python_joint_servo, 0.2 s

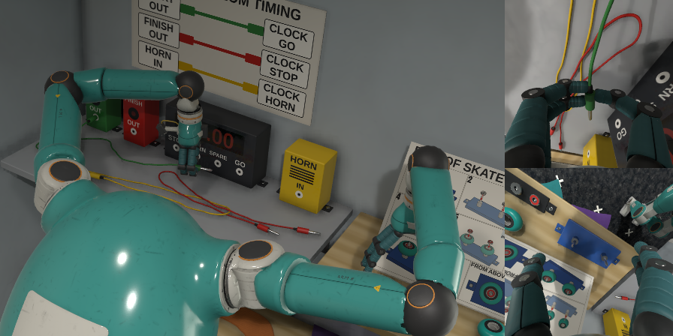R joints 120 125 -65 118 118 -107 -98, 332 -437 145, 0 1 -100, -57 82 1, 126, tips 0 -75 146, 12 74 147, -12 74 147. L joints 121 72 -68 112 105 -93 -91, 475 159 68, 3 -6 -100, 94 34 1, 5, tips 0 14 128, 12 -7 129, -12 -10 130. Torso joints 344. Base. Camera -852 -671 1051, 76 38 -52, 49 -87 8
right.servo_j([2.103, 2.178, -1.137, 2.067, 2.059, -1.870, -1.702])
right.gripper.move(0.126)
right.move_thumb(0.000, -0.075, 0.146)
right.move_index(0.012, 0.074, 0.147)
right.move_middle(-0.012, 0.074, 0.147)
left.servo_j([2.104, 1.261, -1.192, 1.959, 1.841, -1.627, -1.586])
left.gripper.move(0.005)
left.move_thumb(0.000, 0.014, 0.128)
left.move_index(0.012, -0.007, 0.129)
left.move_middle(-0.012, -0.010, 0.130)
torso.move(0.344)
base.move(0.000, 0.000, 0.000)

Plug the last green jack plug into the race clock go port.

left.servo_j([2.132, 1.204, -1.208, 1.970, 1.830, -1.623, -1.268])
left.gripper.move(0.000)
left.move_thumb(0.000, -0.002, 0.118)
left.move_index(0.012, 0.005, 0.122)
left.move_middle(-0.012, 0.005, 0.121)
